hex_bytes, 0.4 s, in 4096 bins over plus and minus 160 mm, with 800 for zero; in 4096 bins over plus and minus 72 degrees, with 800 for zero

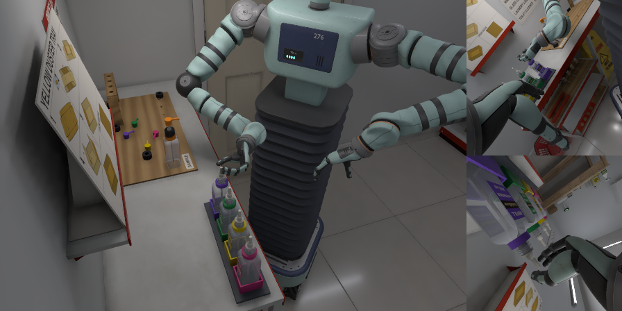R -21 675 736, -83 -17 -54, 54 4 -84, 20, tips 13 23 105, 18 56 106, 3 55 106. L 304 697 727, 0 100 0, 100 0 4, 81, tips 13 10 103, 18 -89 104, 3 -90 105. Base. Camera 879, 1 65 76, 100 -1 0

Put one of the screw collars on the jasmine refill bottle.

6AA6C988C9288F57F427A7FF7067F58018F77F57FF8F77F47FD804801800800800000800800800800800800800800800800800800
